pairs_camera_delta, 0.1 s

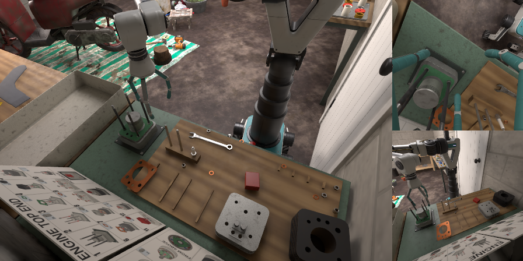R -163 -103 819, 7 63 78, 89 31 -32, 119, tips 0 -66 200, 57 33 200, -57 33 200. Base. Camera 662, -7 -62 -78

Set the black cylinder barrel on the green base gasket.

position x=+2 y=-26 z=-41 rotation rx=-0.1 ry=-0.7 rz=-1.0 grip=+1 thumb thumb_x=+0 thumb_y=+0 thumb_z=+0 index index_x=+0 index_y=+0 index_z=+0 middle middle_x=+0 middle_y=+0 middle_z=+0 | base forward=+0 left=+0 turn_left=+0.0
